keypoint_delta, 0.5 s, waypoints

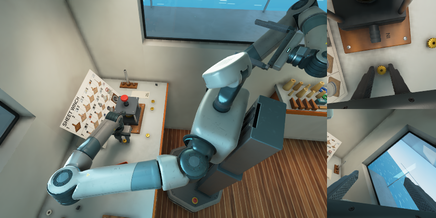R 344 377 607, -71 8 70, 48 -67 57, 128. L -250 948 412, 0 100 0, 99 0 -10, 40. Base. Camera 1783, 0 82 57, 100 0 0

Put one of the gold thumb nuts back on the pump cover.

R500500500 L501500499459500505538500497 B500500500
